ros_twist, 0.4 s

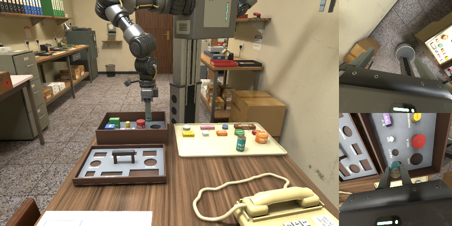R 288 -572 131, 0 0 -100, -83 56 0, 25. L 538 376 567, 0 0 -100, 0 -100 0, 110. Base. Camera 1045 -1031 489, -74 56 -37, 60 80 0

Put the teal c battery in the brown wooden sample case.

right_twist: {linear: {x: -0.027, y: -0.025, z: -0.002}, angular: {x: 0.00, y: 0.00, z: 0.00}}
right_gripper: {position: 0.017}
left_twist: {linear: {x: 0.000, y: 0.000, z: 0.000}, angular: {x: 0.00, y: 0.00, z: 0.00}}
left_gripper: {position: 0.110}
cmd_vel: {linear: {x: 0.000, y: 0.000}, angular: {z: 0.000}}
